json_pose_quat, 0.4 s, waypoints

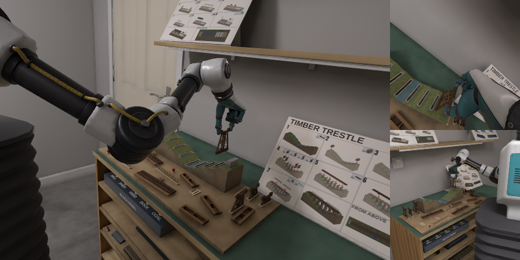R 504 -555 217, 0 -1 -100, 92 -40 0, 32, tips 15 14 124, 14 79 125, 6 45 63, -10 42 56, -22 42 51. Base. Camera -255 -702 462, 90 30 -32, 35 -93 9
{"arm": {"position": [0.504, -0.555, 0.217], "rotation": [0.003, 0.836, 0.549, -0.001], "gripper": 0.032, "thumb": [0.015, 0.014, 0.124], "index": [0.014, 0.079, 0.125], "middle": [0.006, 0.045, 0.063], "ring": [-0.010, 0.042, 0.056], "little": [-0.022, 0.042, 0.051]}, "base": [0.000, 0.000, 0.000]}

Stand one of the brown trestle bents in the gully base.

{"arm": {"position": [0.539, -0.481, 0.170], "rotation": [0.002, 0.845, 0.534, 0.000], "gripper": 0.017, "thumb": [0.016, 0.031, 0.122], "index": [0.016, 0.064, 0.124], "ring": [-0.010, 0.043, 0.055], "little": [-0.021, 0.041, 0.052]}}
